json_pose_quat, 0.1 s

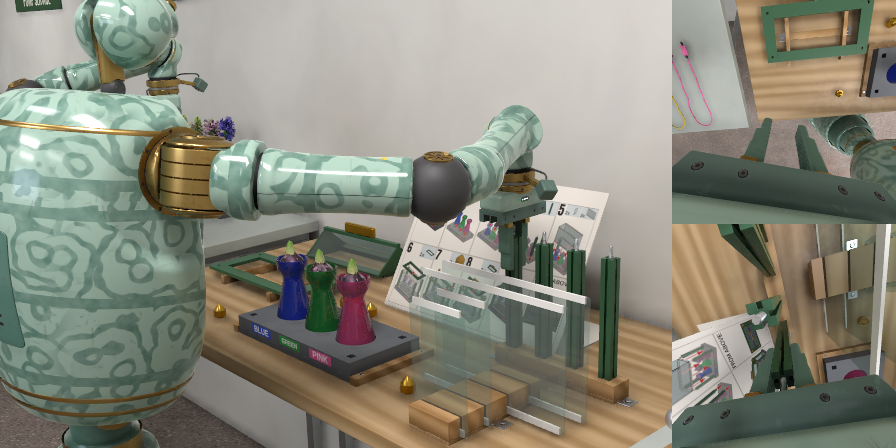R 575 -373 181, 0 0 -100, -100 3 0, 20. L 402 408 317, 0 0 -100, -34 -94 0, 34. Base. Camera -521 -1230 600, 62 74 -24, 76 -65 -5
{"right": {"position": [0.575, -0.373, 0.181], "rotation": [0.001, -0.696, 0.718, -0.002], "gripper": 0.020}, "left": {"position": [0.402, 0.408, 0.317], "rotation": [0.001, 0.985, -0.173, -0.001], "gripper": 0.034}, "base": [0.000, 0.000, 0.000]}

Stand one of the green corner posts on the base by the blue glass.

{"right": {"position": [0.575, -0.374, 0.201], "gripper": 0.000}}
